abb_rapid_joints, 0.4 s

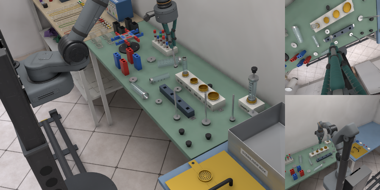R joints 34 -31 35 78 -20 73 -38, 637 -109 301, 9 0 -100, 26 -97 3, 6. Torso joints 861. Base. Camera -51 -1293 1069, 31 73 -60, 87 -48 -13
MoveAbsJ [33.6,-30.8,35.0,78.0,-20.4,73.1,-38.2], vmax, fine, tool0;
g_MoveTo 6.2;
Set_torso [861.4];
Set_base [0.0,0.0,0.0];

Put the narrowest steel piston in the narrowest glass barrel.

MoveAbsJ [22.2,-22.8,45.8,54.7,-25.2,85.5,-50.5], vmax, fine, tool0;
g_MoveTo 0.3;
